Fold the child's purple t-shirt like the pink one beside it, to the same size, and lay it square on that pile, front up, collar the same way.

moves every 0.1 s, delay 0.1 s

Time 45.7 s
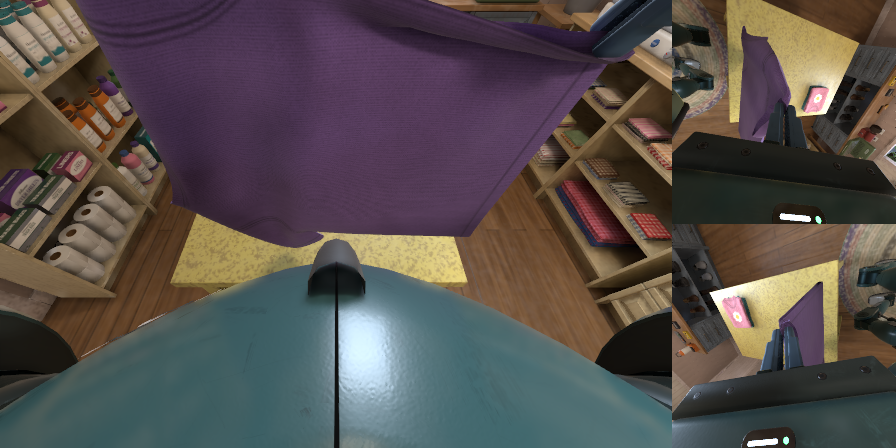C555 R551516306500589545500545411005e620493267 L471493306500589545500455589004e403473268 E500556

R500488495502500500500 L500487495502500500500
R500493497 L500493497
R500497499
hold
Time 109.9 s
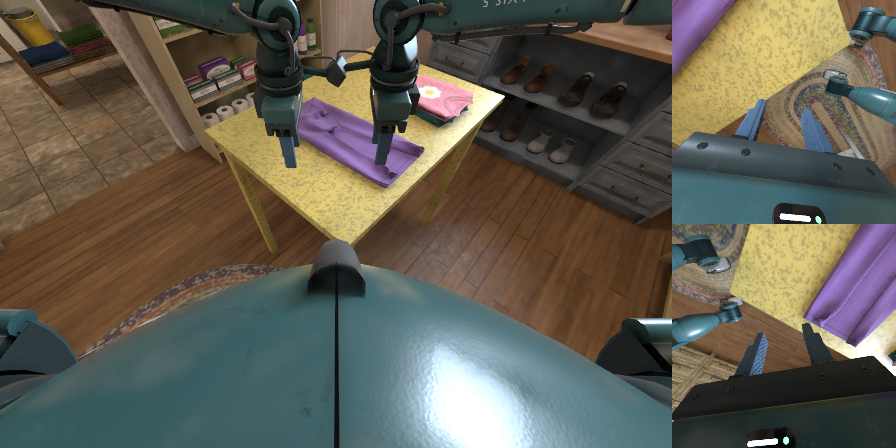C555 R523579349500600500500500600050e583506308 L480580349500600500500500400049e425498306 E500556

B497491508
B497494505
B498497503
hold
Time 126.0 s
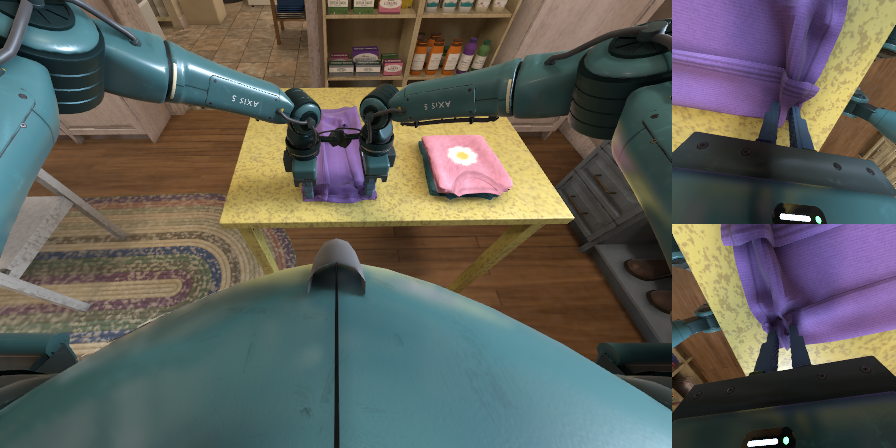C555 R522617357500600498494502600016e574529315 L484615356500600501506501400015e434522316 E500556

R501504500500500500494 L500503500500500500493
R502504501500500500495
L499503499
hold
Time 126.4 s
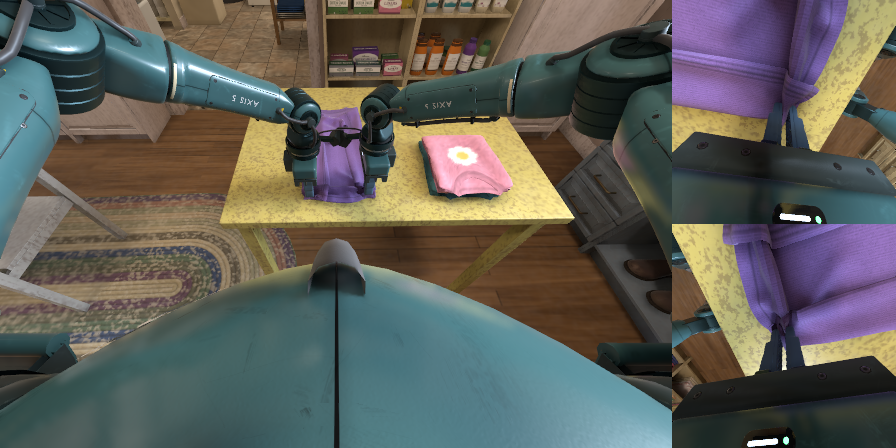C555 R522616357499600498494502600007e575529315 L485615356500600501506501400007e434522316 E500556

hold
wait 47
R502499499501500499500 L499498498
R501494497502501499500 L499493497
R501489496 L500489496
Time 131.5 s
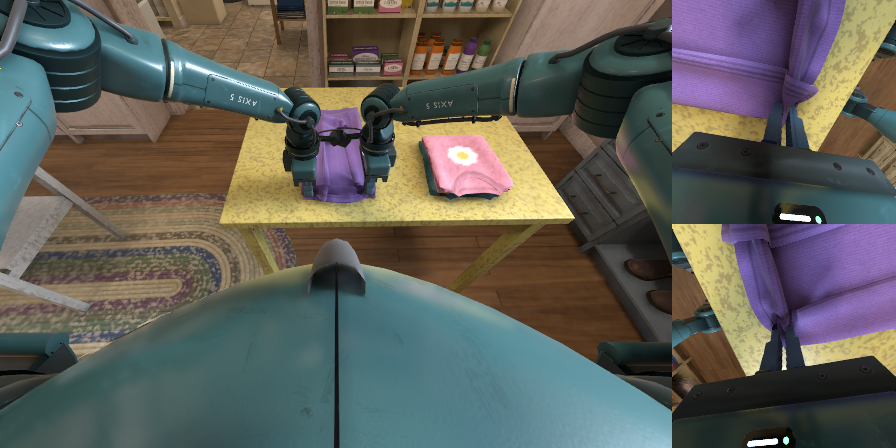C555 R522616356500600499494501600007e575528315 L484614355500600500506500400007e434521315 E500556

R500486495 L500487495
R500487493 L499486494
R500487492 L499487492
R499487489 L499487490
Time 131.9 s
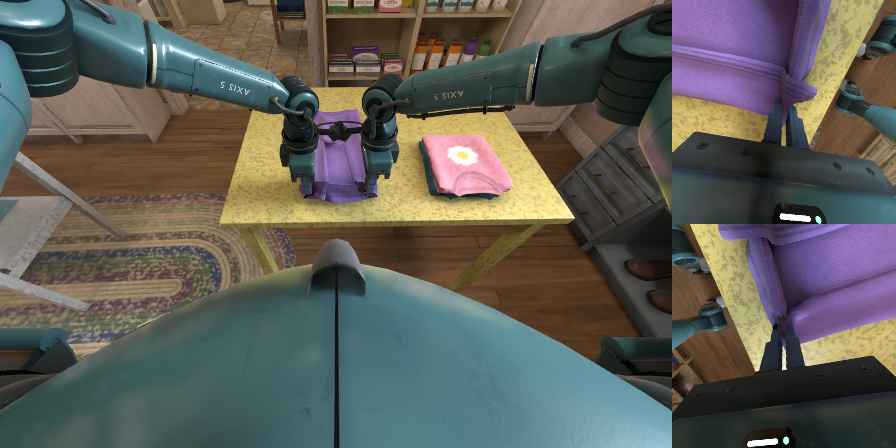C555 R522610354500600500495500600007e577524314 L484609352500600500506500400007e432517314 E500556

R499487487500501501500 L499487488500501499500
R499487484 L499487485
R499487482e508486495 L498487482499501499500
R498487480500500501500e507486495 L498487480499501498500
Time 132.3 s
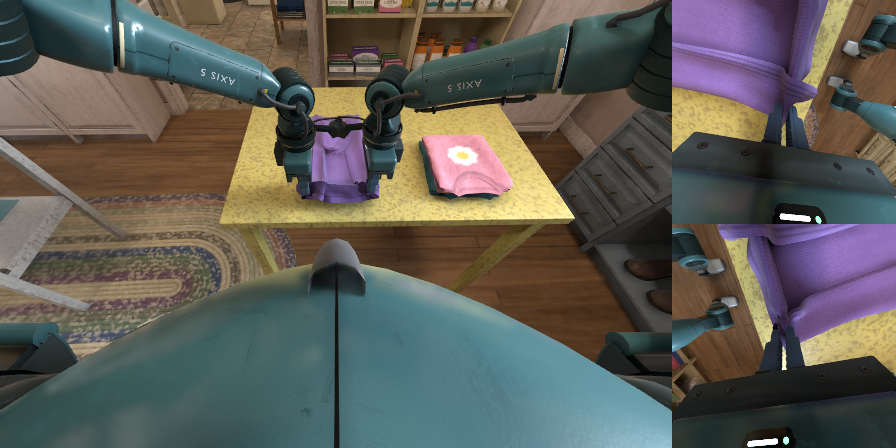C555 R522604347499600500495500600007e581519312 L484603346501600501505500400007e428511312 E500556

R498487479499501502500e510488494 L498487479
R499487479499501502500 L498487479500500498500
R499488479500500502500 L498487479500501498500
R498488479500500502500 L498487479
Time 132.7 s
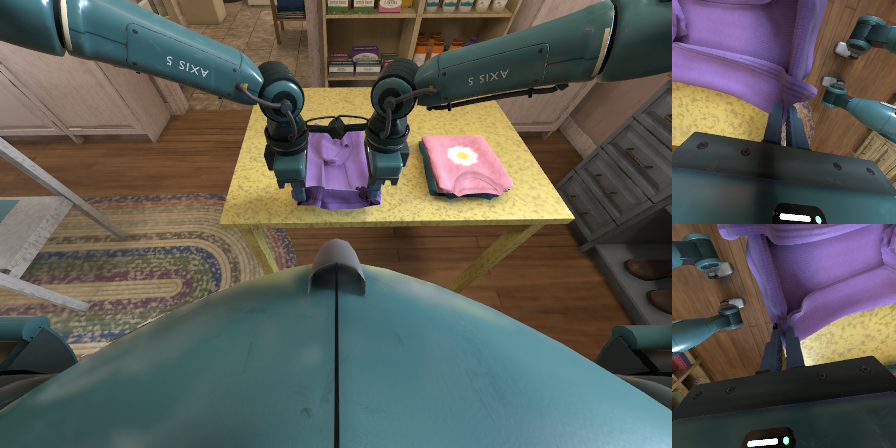C555 R521598338496600500497500600007e585514310 L483597337504600500504500400007e423505309 E500556

R499487479 L498487480499500499500
R499487480500501501500 L498487481499500498500
R498487481500501501500 L498487481500501498500
R498488481499500501500 L498488481
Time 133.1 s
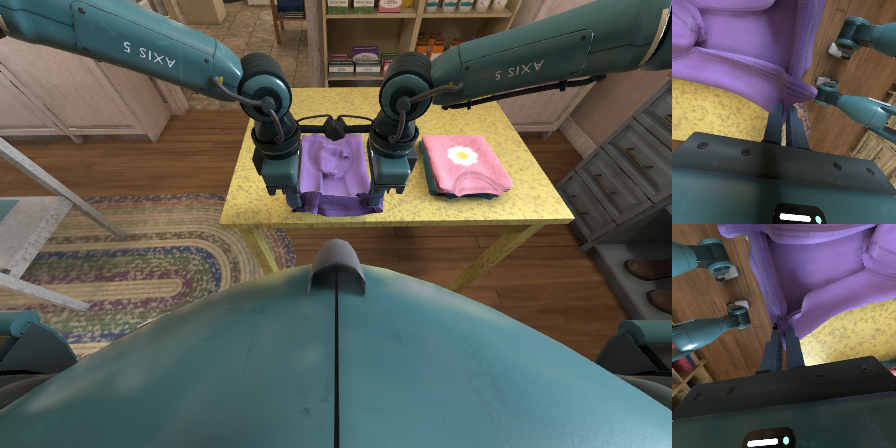C555 R520592329494600500497499600007e589509307 L482591328507600500503500400007e418500305 E500556

R499488481499500501500 L498488482
R499489482500501501500 L498489483499500499500
R499489483500501501500 L498489483
R498490484 L498490484500501499500
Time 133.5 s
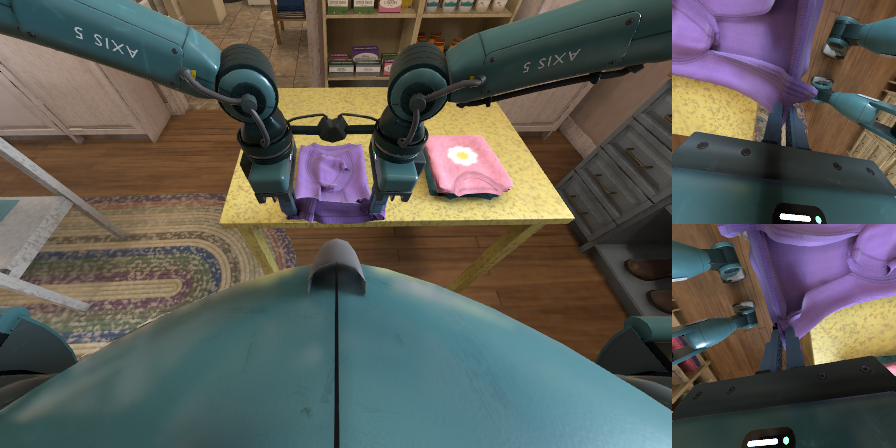C555 R519587321492600500498500600007e592506304 L481586320508600500503500400007e414496301 E500556

R499491485499500501500 L499491485500501499500
R499492486e502491495 L499492487
R499493488500500501500e498483493 L499492488500500499500
R499494489e494478491 L499493489
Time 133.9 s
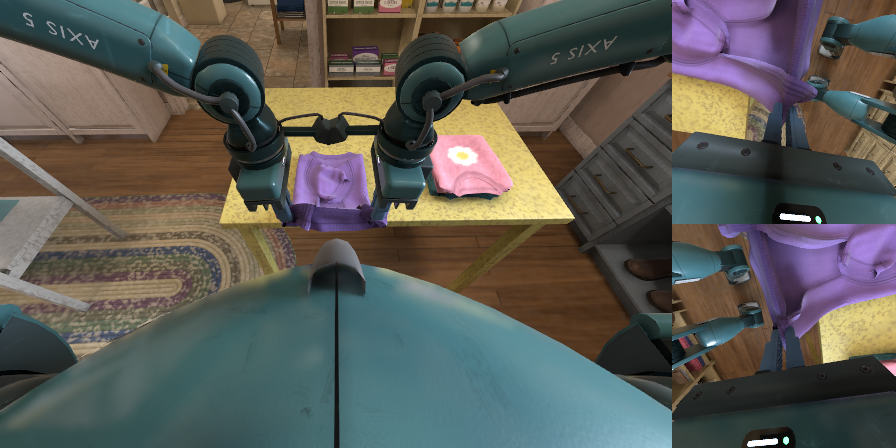C555 R519583314490600500498500600007e593503302 L481582314509600500502500400007e411493297 E500556

R499495490e494480492 L498495491
R500497494e496488495 L499497494
Re499495498 L500499498
hold
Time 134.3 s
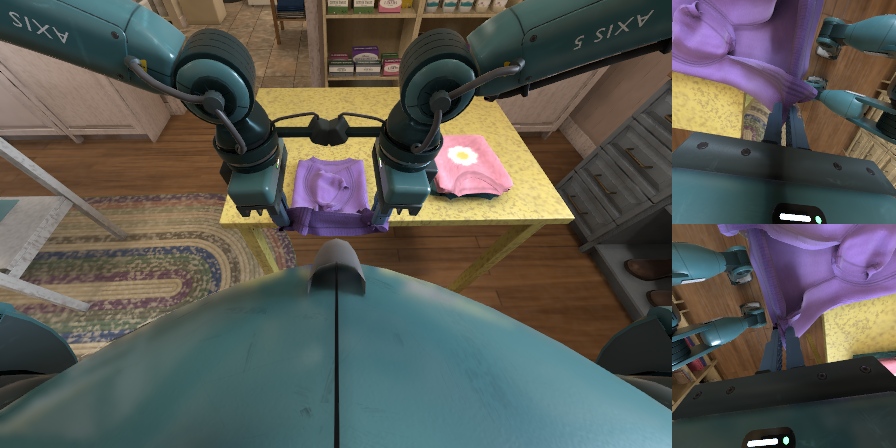C555 R518581311490599500498500600007e591495299 L480580310510599500502500400007e410491295 E500556

hold
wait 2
R499492501500501501500 L500492501500501499500
R499484501 L500484501
R500482501500500501500 L499482502500500499500
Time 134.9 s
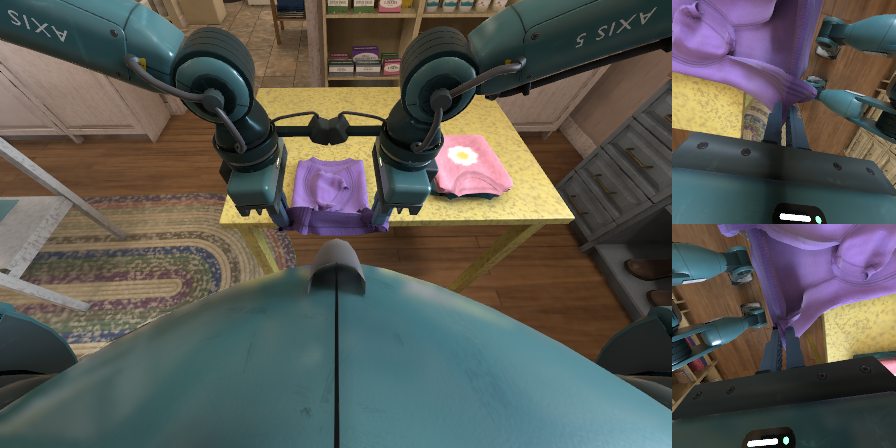C555 R518580311489599500499500600007e591494298 L480578310511599500501500400007e409491295 E500556

R500484502 L499484503500500499500
R499487504 L499487504
R499490504 L499489504
R500493504500501500500 L500493505
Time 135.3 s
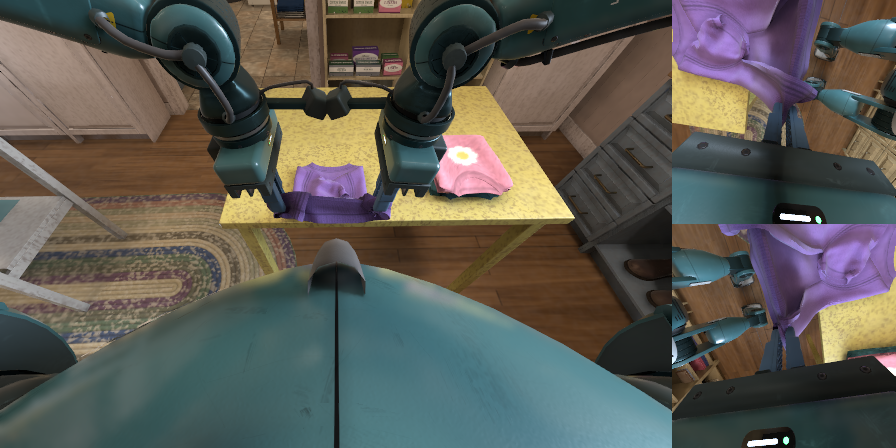C555 R518573312488599500499500600007e593492296 L480571312512599500501500400007e406490292 E500556

R500495506 L500496506500501500500
R499498509 L500498508
R499500511499500499500 L499500511
R499501514 L499502515499500501500
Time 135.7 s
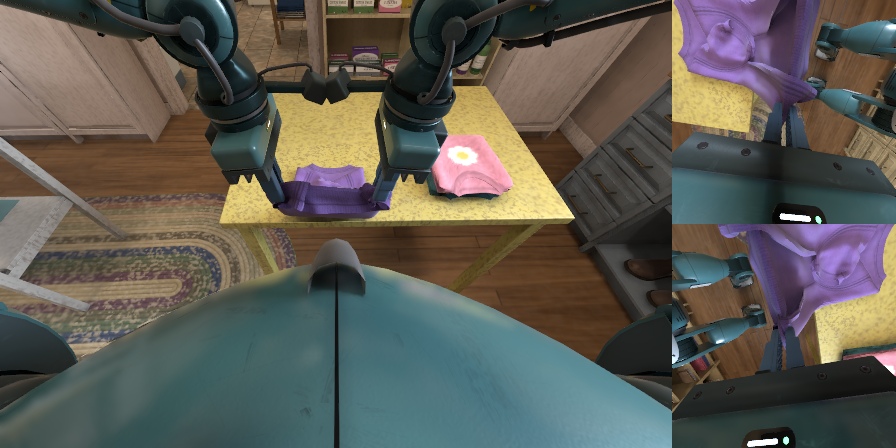C555 R518570315488599500499500600007e593492296 L480569314512599500501500400007e406490292 E500556

R499502517498501498500 L499502518498501502500
R500503519498501498500 L500502519498501502500
R499503520498500498500 L500503519498500502500
R499505520498500498500 L500505520498500502500
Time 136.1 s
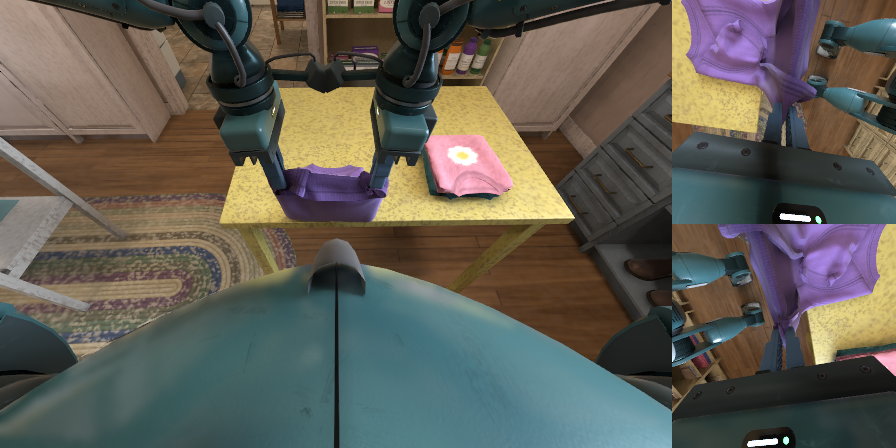C555 R517571322490600497500503600007e590494299 L479570322510599497500497400007e408492295 E500556

R499506520498500499500 L499507520498500502500
R499509521498500499500 L499509521498500502500
R499511521497500498500 L499511521497500501500
R499512520497500498500 L499512521497501501500
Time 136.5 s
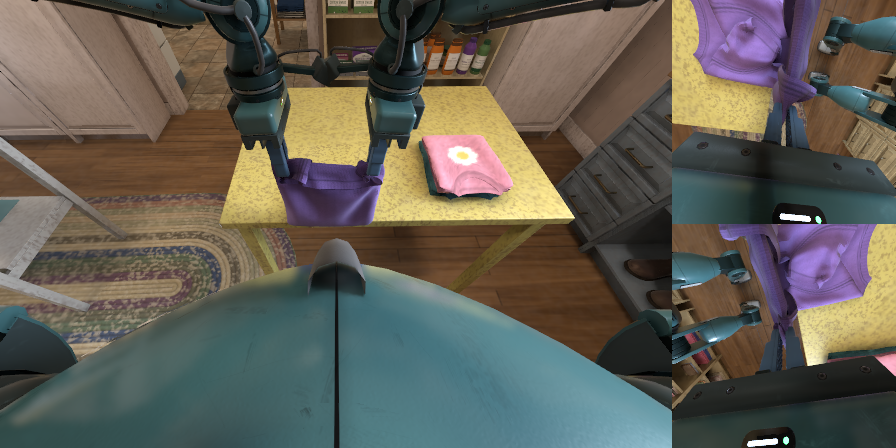C555 R517573330492600494500506600007e586498303 L479572330507600494500494400007e413495300 E500556

R499512520497500499500 L499513520497501501500
R500512518497500499500 L500512518497500501500
R500512516497500499500 L500512516497500501500
R499512516497500499500 L500512515497500502500
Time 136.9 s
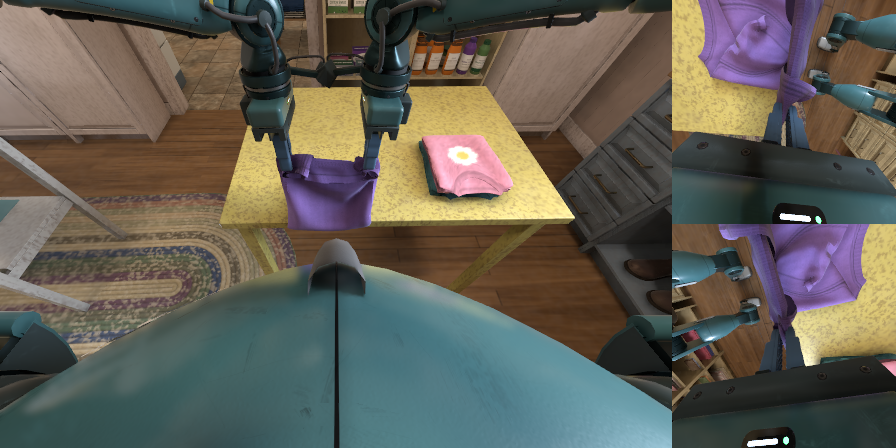C555 R517579339495599489500511599007e580504308 L479577339506599489499489401007e417501305 E500556

R499513515497500499500 L500513515497500502500
R500514514497500498500 L500513514497500501500
R500514513497500499500 L500514513497500501500
R499514512497500499500 L500514512497500501500
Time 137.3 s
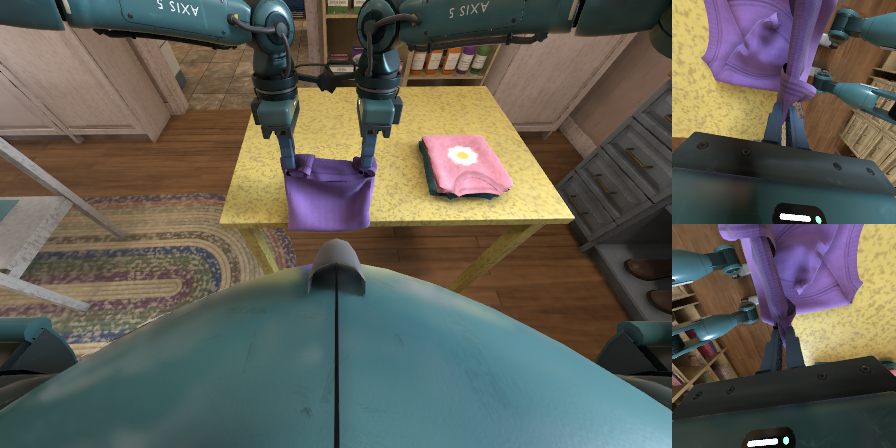C555 R517584346497599484500516599007e575509312 L479583346503599484500484401007e423507309 E500556

R500513511497500499500 L500513511497500501500
R500508507 L500508507
hold
hold
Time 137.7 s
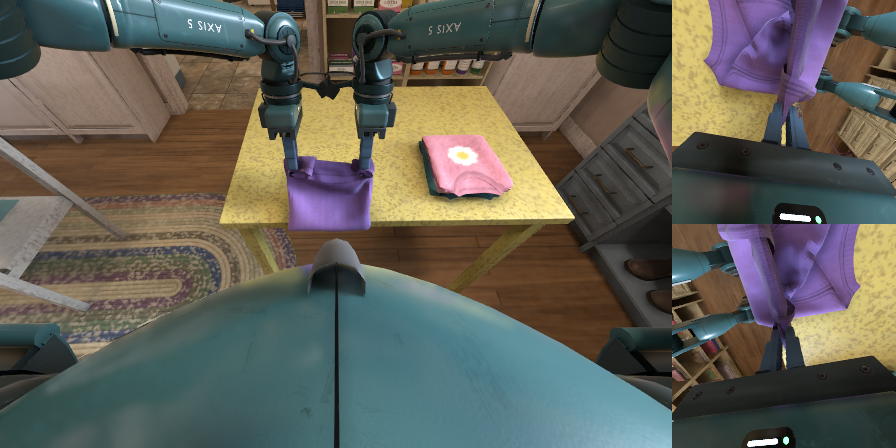C556 R517590351498598479500521598007e570515314 L479589351502598479500479402007e427512312 E500556

hold
hold
hold
R500503503498500500500 L500503502498501500500
R500507505496500499500 L500507505496501500500
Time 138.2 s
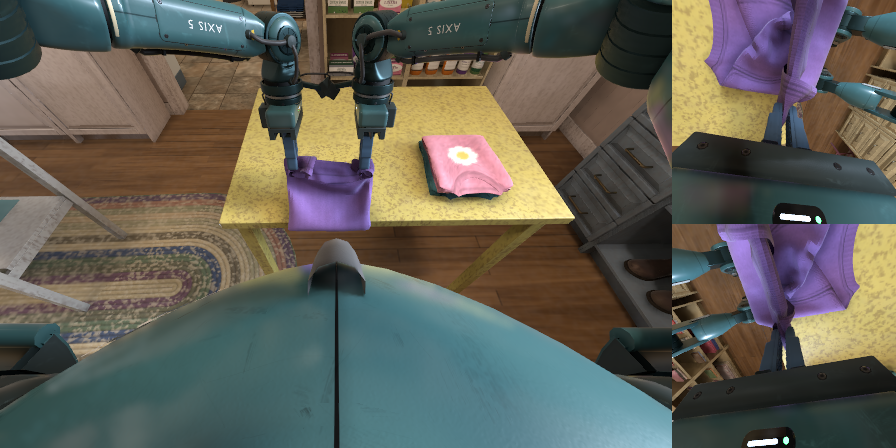C555 R517590351498598479500521598007e570515314 L479589351502598479500479402007e427512312 E500556

R500510507495500499500 L501510507495500500500
R500511507495500499500 L501511507495500501500
R500513507495500499500 L501513508495501501500
R500514508495500499500 L500514508495501500500
